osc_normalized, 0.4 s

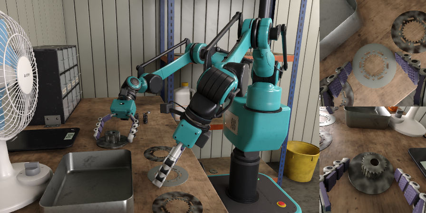R 719 458 12, 28 80 -53, 94 -33 0, 106. L 575 690 11, 40 -21 -89, -47 -88 0, 104. Camera 663 1263 344, -12 -96 -27, -99 13 -1

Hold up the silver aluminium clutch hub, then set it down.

[0.001, 0.002, 0.049, 0.000, 0.000, 0.000, -0.62, 0.007, 0.000, 0.060, -0.003, 0.000, 0.001, -0.61]
